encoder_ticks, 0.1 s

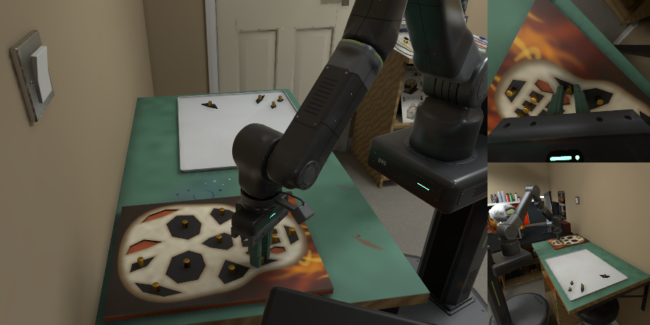R joints -13 56 79 0 45 79, 610 60 30, 0 0 -100, 91 41 0, 18. Torso joints 465. Base. Camera 911 547 571, -41 -75 -51, -88 48 0
1901,2690,2946,2050,2556,2945,18,465,0,0,2048

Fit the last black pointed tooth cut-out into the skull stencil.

1901,2684,2944,2050,2563,2945,26,465,0,0,2048
